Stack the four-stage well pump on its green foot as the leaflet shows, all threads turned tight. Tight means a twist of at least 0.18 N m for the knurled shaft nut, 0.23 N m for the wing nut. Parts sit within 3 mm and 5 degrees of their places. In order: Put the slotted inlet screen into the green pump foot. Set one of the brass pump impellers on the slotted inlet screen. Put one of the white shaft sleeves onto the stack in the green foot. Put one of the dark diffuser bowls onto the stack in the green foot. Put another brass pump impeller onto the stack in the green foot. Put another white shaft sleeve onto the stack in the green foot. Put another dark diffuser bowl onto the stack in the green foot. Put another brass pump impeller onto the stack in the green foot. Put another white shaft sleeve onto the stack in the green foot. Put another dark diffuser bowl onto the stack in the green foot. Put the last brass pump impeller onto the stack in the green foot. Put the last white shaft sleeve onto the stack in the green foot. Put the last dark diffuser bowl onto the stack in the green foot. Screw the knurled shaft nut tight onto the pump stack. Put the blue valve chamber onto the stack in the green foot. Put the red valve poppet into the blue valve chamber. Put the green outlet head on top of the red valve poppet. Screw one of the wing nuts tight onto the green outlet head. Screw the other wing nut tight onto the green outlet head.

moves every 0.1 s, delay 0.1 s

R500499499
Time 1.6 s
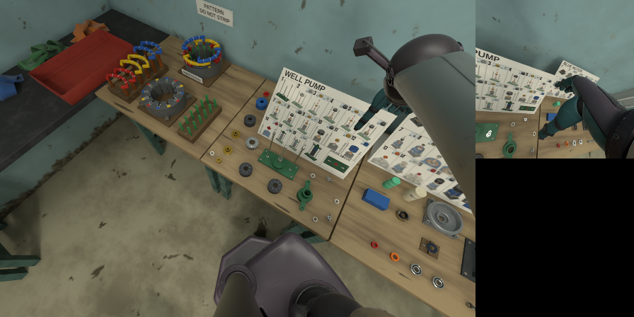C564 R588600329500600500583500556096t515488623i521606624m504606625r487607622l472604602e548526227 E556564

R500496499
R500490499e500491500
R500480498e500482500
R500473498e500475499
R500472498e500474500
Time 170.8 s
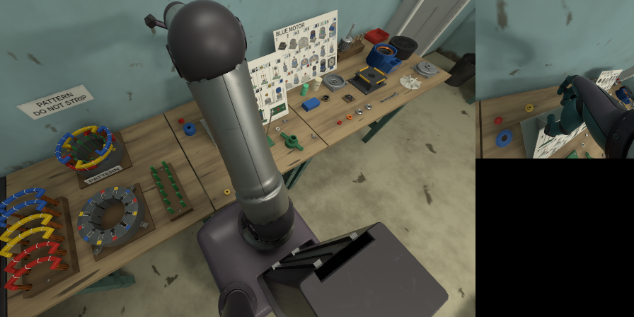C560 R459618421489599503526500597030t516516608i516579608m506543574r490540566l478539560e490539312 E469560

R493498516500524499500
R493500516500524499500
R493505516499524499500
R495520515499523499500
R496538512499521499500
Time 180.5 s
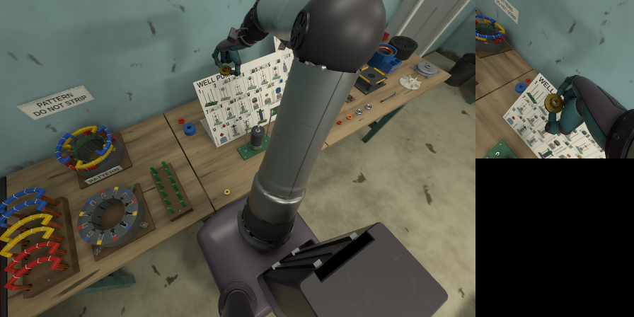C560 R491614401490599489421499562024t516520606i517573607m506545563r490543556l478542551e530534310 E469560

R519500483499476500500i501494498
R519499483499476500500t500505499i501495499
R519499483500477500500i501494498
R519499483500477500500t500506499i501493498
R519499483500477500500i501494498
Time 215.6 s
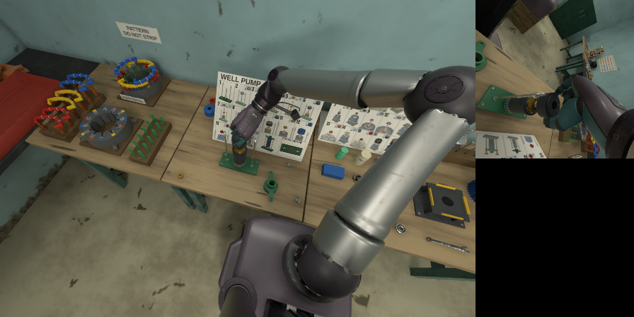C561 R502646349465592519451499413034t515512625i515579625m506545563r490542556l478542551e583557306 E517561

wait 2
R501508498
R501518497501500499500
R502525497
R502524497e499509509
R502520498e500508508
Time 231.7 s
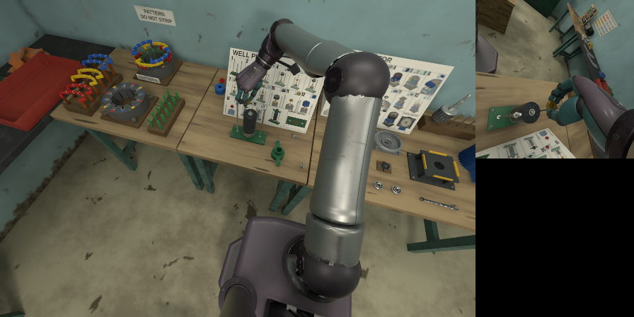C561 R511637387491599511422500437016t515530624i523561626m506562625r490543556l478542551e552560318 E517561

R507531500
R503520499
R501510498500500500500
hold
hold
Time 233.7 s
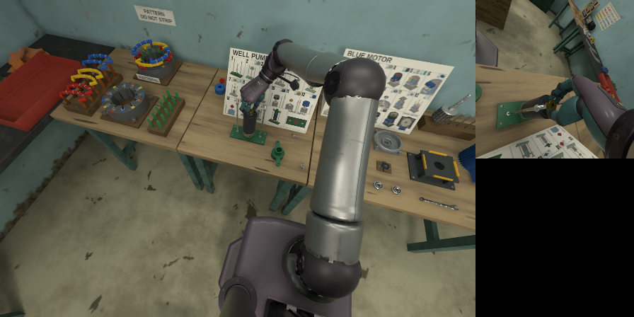C561 R514651387492599512417500444016t515530624i524561625m507562625r490543556l478542551e555564321 E517561

R499499498500566501500
R499499499500567501500
R499499500501566500500e474466465
R499499500501561500500
R500500500501555499500
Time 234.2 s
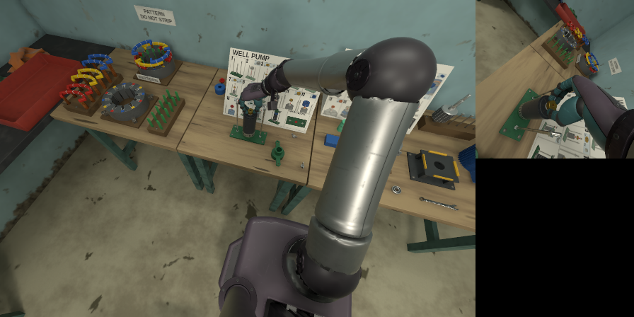C561 R513651387505599512407500537015t514530624i524560625m506561625r490543556l478542551e552546305 E517561

R500500500500550499500
R501500500501545499500
R501500500501541500500e430503480
R501500500501539500500e424511480
R501500500500540499500e415523479
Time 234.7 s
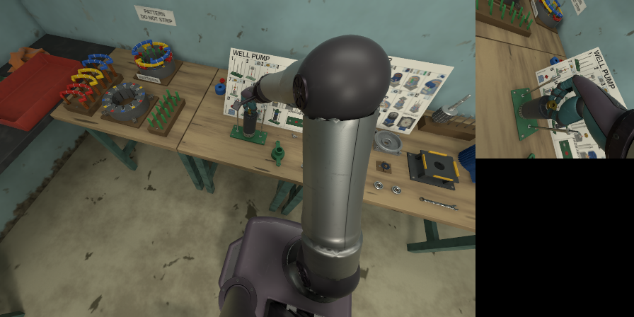C561 R514651387512599505458500591015t514531624i524561625m506562625r490543556l478542551e528541295 E517561

R501500500500542498500
R502500501500544498500
R502499501500550498500
R502499501500558498500
R502498501500564498500
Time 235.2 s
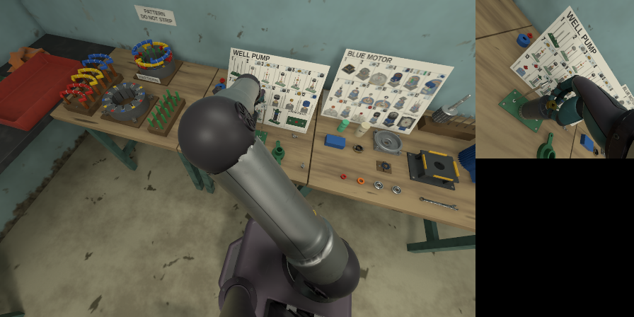C561 R514651388511599497523501597015t515531624i524561625m506561625r490543556l478542551e491557286 E517561

R502498501500567498500
R502499500499567498500
R503499500499567499500t503517495
R503499499498567499500
R503499499498566499500e539533561
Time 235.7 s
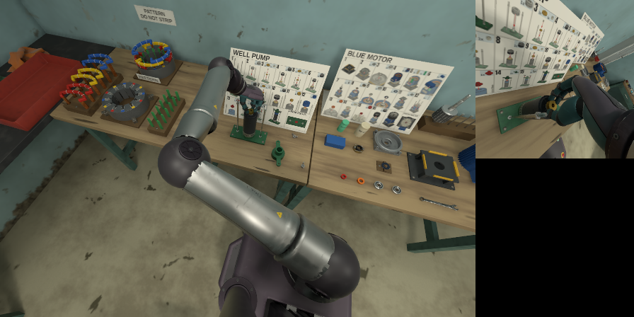C561 R514651388503599488594501533015t514530624i524560625m506561625r490543556l478542551e477587295 E517561

R503498498498552499500
R502498498498533499500
R501498497498516500500
hold
R501498498
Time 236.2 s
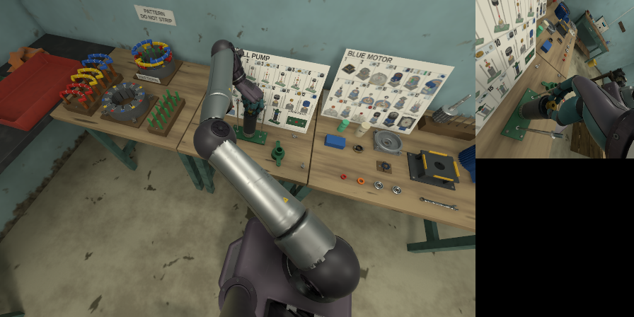C561 R514651388495599488594500465015t514530624i524560625m506561625r490543556l478542551e489595312 E517561

hold
hold
R500499498t502511497i499496499m500495498
R500499498500496500500t500502500i500499500m500499500
R499499498500477500500t500498500i500502500m500502500
R499499498501456500500t500496500i500504500m500504500
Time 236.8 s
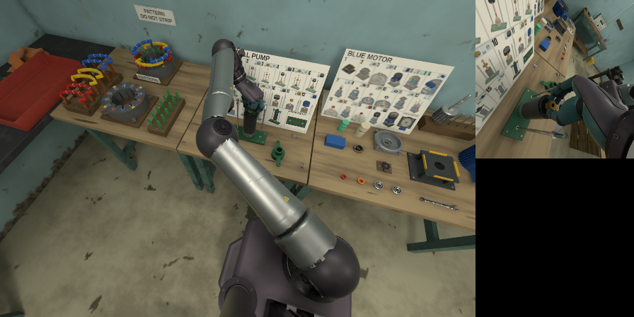C561 R514651388495599487593500464016t515530624i524561625m506562625r490543556l478542551e489595313 E517561

R498499498501441500500t500495500i500507500m500506500r500499501l500499501e460480446
R498498497500435499500t500496500i500506500m500506500r500499502l501497503
R499498497500433499500t500498500m500503500r500498506l500499504
R500499497501433499500r500499504l501498504
R500500496501433499500r500499507l501499505e511441465
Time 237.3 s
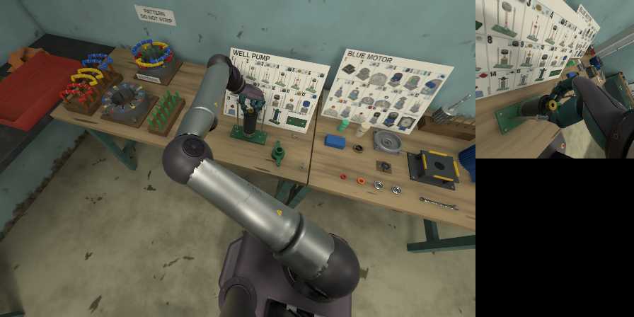C561 R514651388505599487590501544029t515524625i524568625m506569625r490542558l478540553e476585293 E517561

R500500496501435499500r500499505
R500500496501440499500t500501500m501500500r500499503l500500503
R500500497502447500500r500500502
R500499497502453501500r500500501l500500501
R500498498502458501500
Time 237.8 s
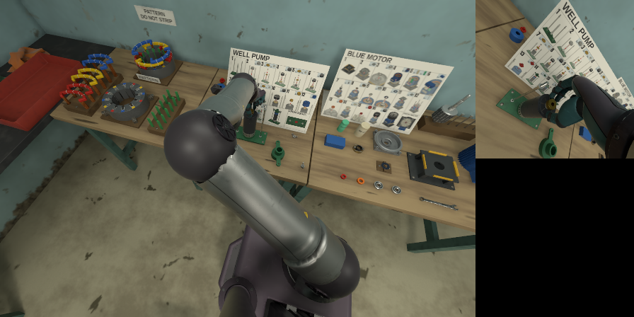C561 R514652388514599496517502599029t515525625i524569625m506569625r490540565l478539559e492555286 E517561

R500496498501463501500
R499496498501466500500e580479519
R499496498501467500500e576489518
R500497498501465501500e576496518
R501496499501464501500
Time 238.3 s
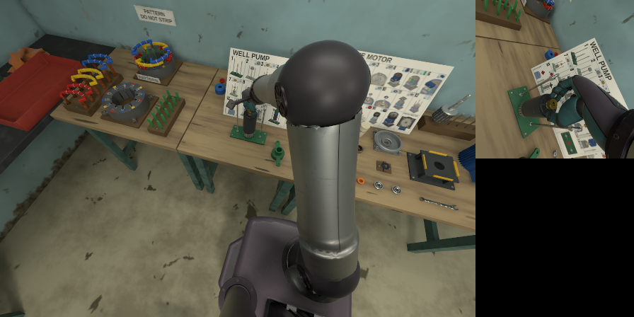C561 R514652387514599505461501592028t515525625i524569625m507569625r490540566l479539559e528541295 E517561

R501496500501463502500
R501497500500458502500
R501497499500449501500
R502498499500440501500
R503498499500435502500
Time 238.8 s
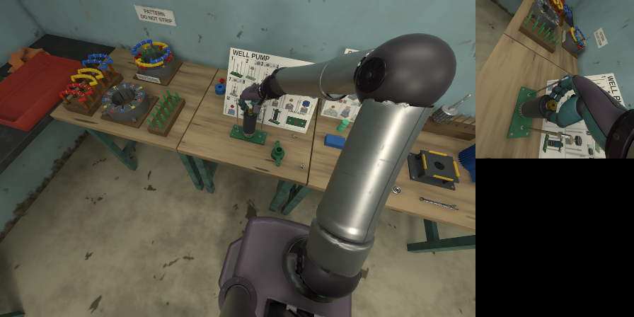C561 R514651387509599512415501552028t515525625i524569625m507569625r490540566l479539559e556545303 E517561

R503498499499433502500m500501500
R501498499500433501500m500503500
R503499500500433500500m500501500
R503500500499433500500
R503500501499434500500
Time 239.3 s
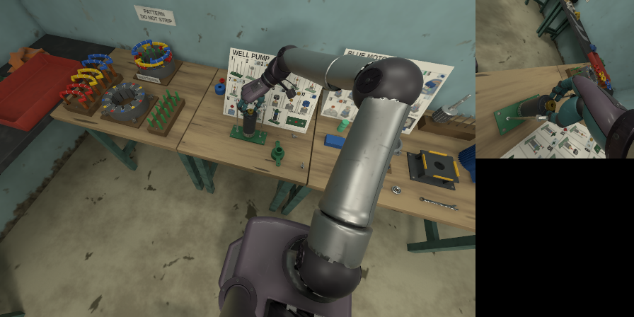C561 R514651387494599514410501456029t515525625i524569625m506569625r490540566l479539559e565564319 E517561

R502500501499434499500
R501499500499444499500
R501498498499465499500
R501498498
hold
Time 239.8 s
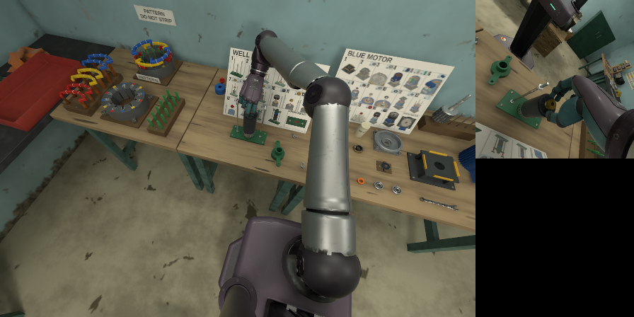C561 R514651387486599504477500403029t515525625i524569625m506569625r490540566l479539559e551583331 E517561

hold
hold
hold
Rt500506500i500496500m500495500
hold
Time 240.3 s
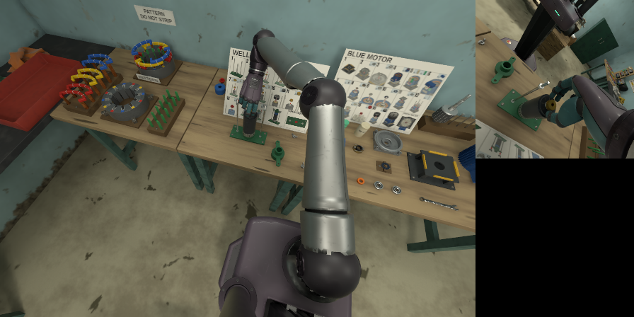C561 R514651388486599503480500402029t515525625i524569625m506569625r490540566l479539559e549584331 E517561

Rt500506500i500495500m500495500
Rt500503500i500495500m500495500
Rt500500499i500495500m500498500
Rt501505498i499499499
Rt501512497i499497499m500496498r500500498l500500499
Rt502518495i498494498m499493497r500500497l501500497
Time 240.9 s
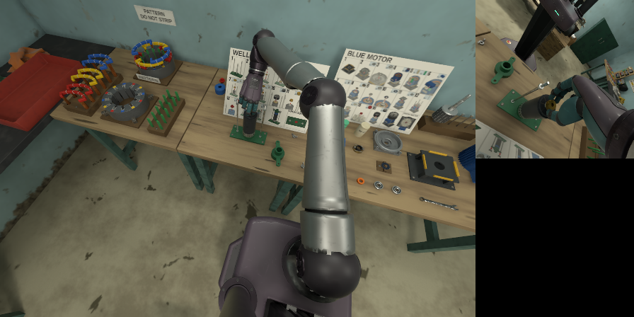C561 R514651387486599503480500402019t515529624i524563626m507564626r490540566l479539559e549584332 E517561

R501499498500502500500t502518495i499492498m499492497
R501499498500520500500m499492496r500500497l501501497
R500499497500543500500t501517495r500500497l501501498e531471485
R500499496500561501500i498492497m500493497l500500498
R500499496500568501500r500500497l500500498
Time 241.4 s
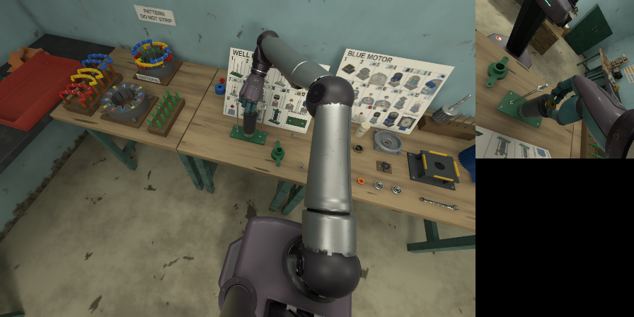C561 R514651388488599506459500409015t515532624i524563625m505562625r490540562l479540555e554580329 E517561

R499499497500569501500
R499499497500569501500i499493498r500501497l500501498
R498499498501569501500
R498499498501569501500e488452459
R498499498501569500500t503518494r500501498l500501499
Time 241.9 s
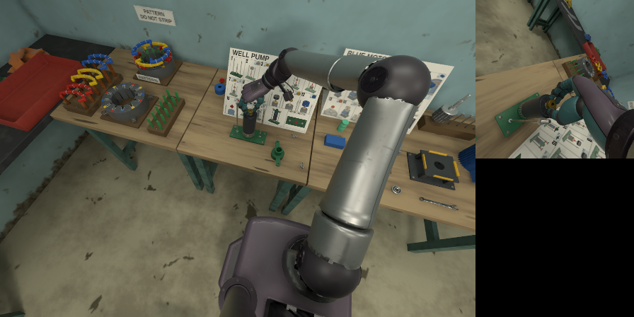C561 R514651387499599513401500489015t514531624i524562625m506562625r490541558l479540552e566557313 E517561

R499500499501568500500
R499500499501559500500
R500499499501549500500t504518494r499502499l500501499
R500500500501540500500e439488482
R500500500501537500500e434495483
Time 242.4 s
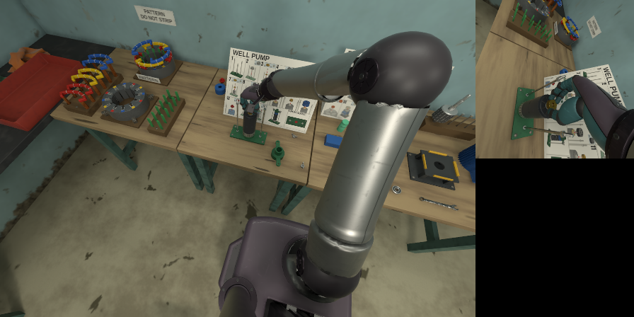C561 R514651387510599509434500575015t513532624i524562625m506563625r490542556l478542551e548542300 E517561

R500500500500536499500e428501482
R500500500500536499500
R500500500500535499500e422516481
R500500500500537499500e422524481
R501500501500544498500
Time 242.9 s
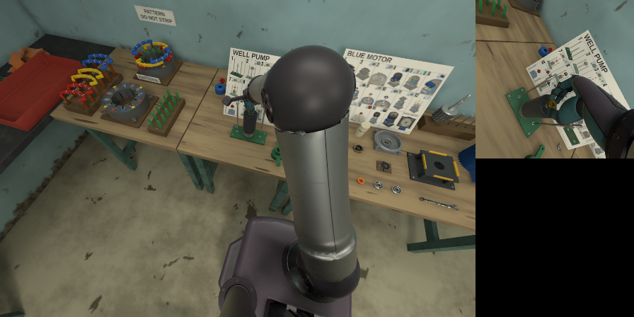C561 R514651387512599502479500598015t514532624i524563625m506563625r490543556l478542551e518542292 E517561

R501499501500552498500
R501498502500559498500t504517495i498491498
R501498502500564498500
R502499502500567498500
R502499501500569498500
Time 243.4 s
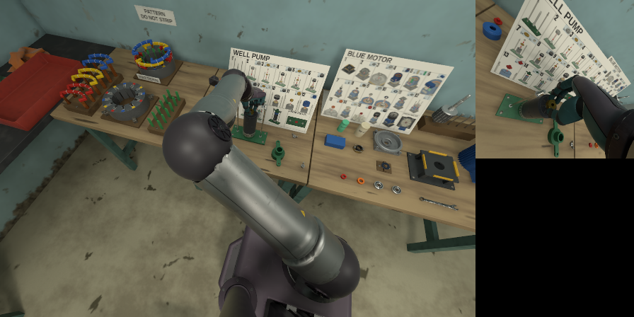C561 R514651388509599492559502581015t515531625i524562625m506562625r490543556l478542551e485564287 E517561

R502499500499569498500
R503499500499568499500
R502499499498553499500
R502499499498534499500
R501499498499516499500
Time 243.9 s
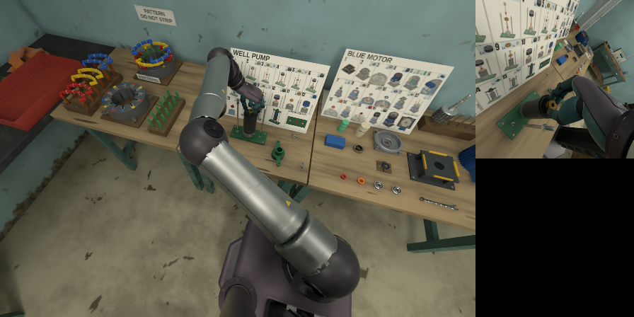C561 R514651388498599487600501493015t513531625i524561625m506562625r490543556l478542551e486585305 E517561

R501499498
hold
R501499498499500500500
hold
Rt504516495i498494498m500495498
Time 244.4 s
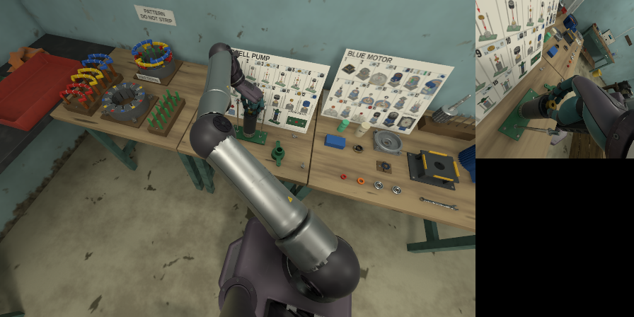C561 R514651388497599487598500479015t514531625i524561625m506562625r490543556l478542551e488588309 E517561

R501499499t502507498i499498499m500498499
R501499499500498500500t500499500i500501500m500501500
R501499499500480500500t500497500i500502500m500503500
R499499498500458500500t500496500i500505500m500505500
R498499497500440500500t501495500i500506500m500507500r500498504l500498503
